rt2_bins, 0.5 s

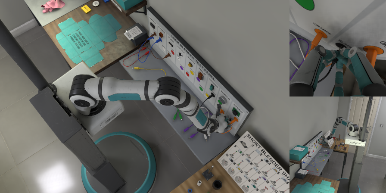R 599 -423 145, 69 -9 -72, -35 -91 -22, 6, tips 0 -9 142, 7 -2 140, 6 8 142, -4 13 143, -11 -9 144. Base. Camera -69 -649 1692, 25 38 -89, 75 -66 -7

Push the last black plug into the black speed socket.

0 134 127 128 128 128 128 203 128 137 118 119 131 113 122 120 112 134 120 112 138 133 111 128 128 128
